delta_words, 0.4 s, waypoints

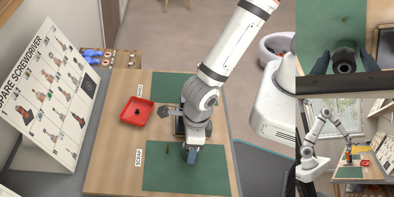R 129 686 498, 0 100 0, 7 0 100, 63. Camera 734, 1 70 72, 100 -1 0

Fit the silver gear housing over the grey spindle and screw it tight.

R down 2 tipaway 0 close 40
